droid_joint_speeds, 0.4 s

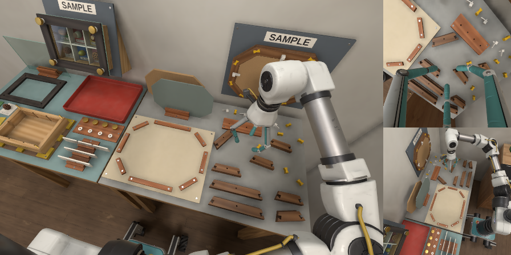R joints 139 62 -102 88 -75 109 -76, 555 -355 996, 0 0 -100, 21 -98 0, 57, tips 0 -35 200, 30 17 199, -30 17 199. Torso joints 169. Base. Camera 186 -238 1583, 53 13 -84, 25 -97 1

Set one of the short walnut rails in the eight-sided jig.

[-0.08, 0.17, 0.01, -0.15, -0.18, 0.02, -1.87, 0.67, 0.000, 0.000, 0.000, 0.000, 0.000, 0.000, 0.000, 0.000, 0.000, -0.001, 0.000, 0.000, 0.000]
